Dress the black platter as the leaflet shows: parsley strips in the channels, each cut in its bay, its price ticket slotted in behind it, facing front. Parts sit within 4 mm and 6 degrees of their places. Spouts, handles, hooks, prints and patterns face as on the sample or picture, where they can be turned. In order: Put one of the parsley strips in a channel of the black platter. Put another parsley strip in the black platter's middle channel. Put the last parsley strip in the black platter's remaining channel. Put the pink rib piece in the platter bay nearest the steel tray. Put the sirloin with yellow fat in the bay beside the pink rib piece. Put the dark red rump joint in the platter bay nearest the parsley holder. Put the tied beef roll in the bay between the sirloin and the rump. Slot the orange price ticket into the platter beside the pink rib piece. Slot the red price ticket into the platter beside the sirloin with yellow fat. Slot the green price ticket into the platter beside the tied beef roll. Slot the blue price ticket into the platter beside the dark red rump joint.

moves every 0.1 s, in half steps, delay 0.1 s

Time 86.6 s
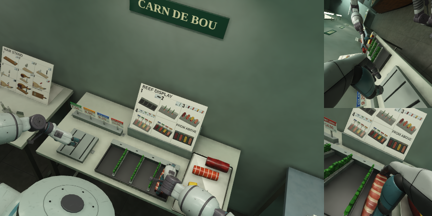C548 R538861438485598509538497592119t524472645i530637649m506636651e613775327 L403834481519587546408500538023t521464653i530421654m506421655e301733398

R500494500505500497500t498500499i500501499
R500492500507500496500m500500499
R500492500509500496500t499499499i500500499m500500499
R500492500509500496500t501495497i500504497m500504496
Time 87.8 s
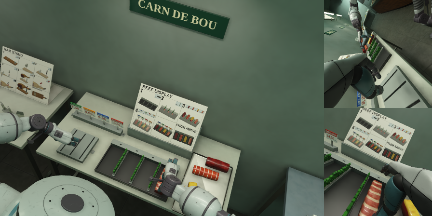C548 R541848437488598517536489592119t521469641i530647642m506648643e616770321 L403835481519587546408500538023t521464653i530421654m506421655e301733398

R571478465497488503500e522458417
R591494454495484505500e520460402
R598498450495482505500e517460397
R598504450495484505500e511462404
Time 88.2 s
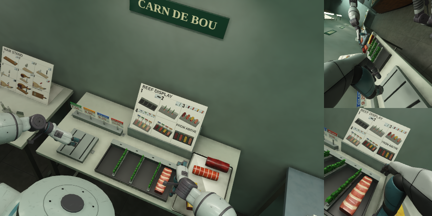C548 R557845428484598513526492596119t521469641i530647642m506648643e620761302 L403834481519587546408500538023t521464653i530421654m506421655e301733398

R595508453495484503500e506466415
R583516460497486503500e501476434
R567528468497488503500e500488454
R547528478498492501500e500492475
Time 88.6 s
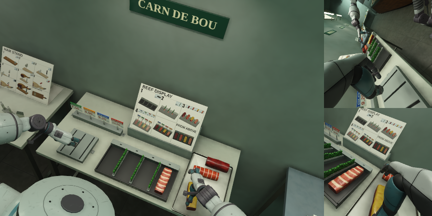C548 R574848419481598508516495599119t521469641i530647642m506648643e620756288 L403834481519587546408500538023t521464653i530421654m506421655e301733398

R528524487498496501500e500496492
R512516493e499502496
R504504499
hold
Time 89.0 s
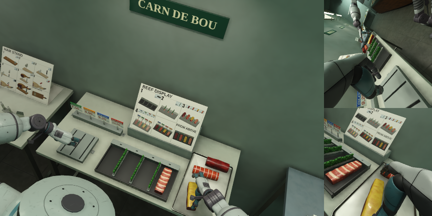C548 R578852417480598507515496599119t521469641i530647642m506648643e620756286 L403834481519587546408500538023t521464653i530421654m506421655e301733398

hold
hold
R500506500t501497499i500502498m500502498
R500512500500498500500
R500522500m500502498
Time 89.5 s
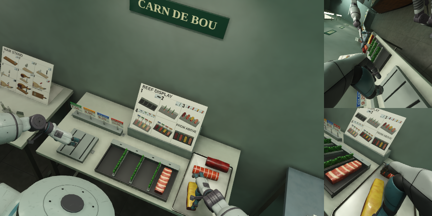C548 R578853417480598507515496599119t521467641i530648641m506649642e620756287 L403834481519587546408500538023t521464653i530421654m506421655e301733398

R500530500t500499499
R500538500
R500536500
R500526500
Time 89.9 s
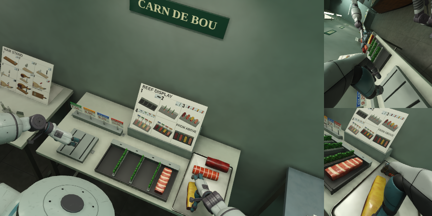C548 R578859417480598507514496599119t521467640i530649640m506650641e620759289 L403834481519587546408500538023t521464653i530421654m506421655e301733398

R501518498
hold
hold
hold
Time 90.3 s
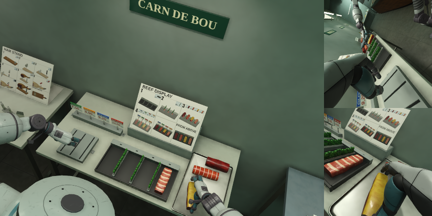C548 R578862416480598507514496599119t521467640i530649640m506650641e620760289 L403834481519587546408500538023t521464653i530421654m506421655e301733398

Rt501504502i500498502m500497503
Rt501505503i500496503m500495504
Rt501505503i500496504m500495504
Rt500501501i500496504m500495504
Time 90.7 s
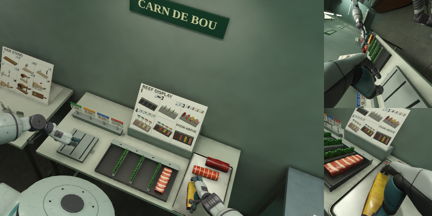C548 R578862416480598507514496599119t522470642i530646643m506646645e620760289 L403834481519587546408500538023t521464653i530421654m506421655e301733398

Rt500497498i500496504m500495504
Ri500493504m500495503
Rt500501500i500496501m500499500
Rt500508503i500494501m500498499
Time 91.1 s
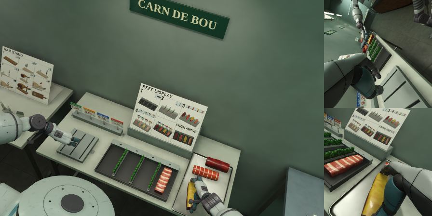C548 R578862416480598507514496599119t522469641i530641647m506641648e620760289 L403834481519587546408500538023t521464653i530421654m506421655e301733398

Rt500512506i500492503m500497500
Rt500511505i499491504m500496501
R499498502t500511504i499488505m500494502
R499496502t501511504m500494503
